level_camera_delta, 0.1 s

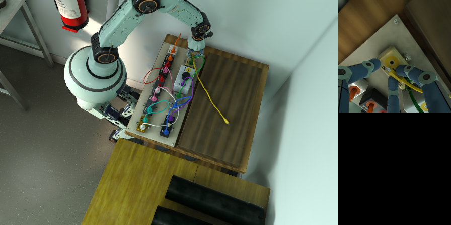R 232 1342 984, 0 100 1, 6 1 -100, 24, tips 0 -34 147, 9 6 148, -14 5 149. Base. Camera 2196, 7 90 43, 100 -8 0

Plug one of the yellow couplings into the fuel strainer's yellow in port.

R503490510500500500485t500500500i488499495m510498497 B500500500
